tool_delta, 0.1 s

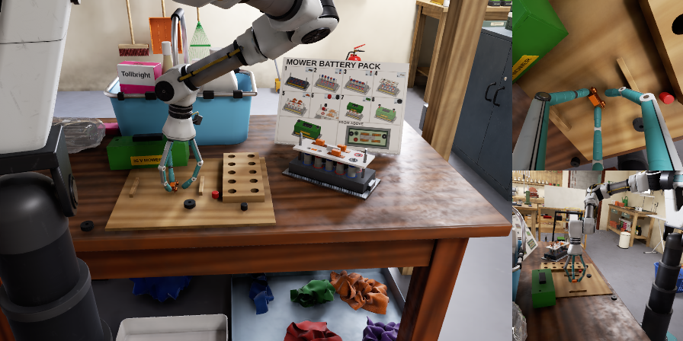R -222 573 982, -14 99 -2, 52 6 -85, 38, tips 0 -26 199, 20 12 199, -23 13 200. Base. Camera 596, 0 47 88, 100 0 0

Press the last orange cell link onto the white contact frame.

R500501494500500500508t500499500i511505503m500500500 B500500500
